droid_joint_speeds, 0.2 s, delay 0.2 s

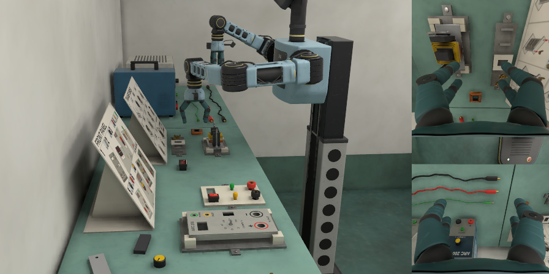R joints -63 77 89 119 97 -115 -72, 313 -455 267, 0 0 -100, 0 100 0, 112, tips 19 -66 131, 19 66 131, -19 66 131, -19 -66 131. L joints 86 12 -89 85 -94 90 72, 460 -17 124, -1 0 -100, 100 -2 -1, 70, tips 19 43 131, 19 -43 131, -19 -43 131, -19 43 131. Torso joints 732. Base. Camera 608 1778 635, -10 -94 -31, -99 11 1

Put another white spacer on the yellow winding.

[0.00, 0.00, 0.00, 0.01, 0.00, 0.00, 0.01, 0.00, 0.000, 0.000, 0.000, 0.000, 0.000, 0.000, 0.000, 0.000, 0.000, 0.000, 0.000, 0.000, -0.15, -0.28, -0.09, -0.64, -0.08, -0.18, -0.35, 0.38, 0.000, 0.000, 0.000, 0.000, 0.000, 0.000, 0.000, 0.000, 0.000, 0.000, 0.000, 0.000, 0.000, 0.000, 0.000, 0.00]
